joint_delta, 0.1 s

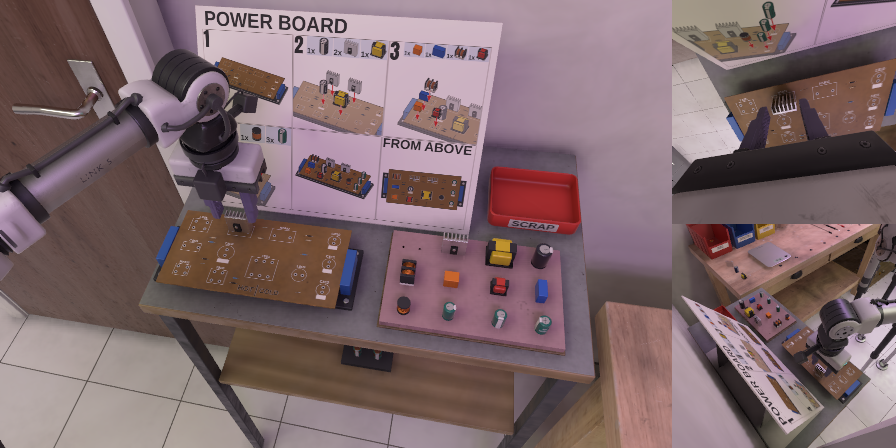R joints -80 102 89 92 -102 -91 -31, 696 294 79, 0 0 -100, 32 -95 0, 42. Torso joints 612. Camera 376 -95 675, 49 33 -80, 49 -87 -6

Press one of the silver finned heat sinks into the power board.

R501502498498498496501500
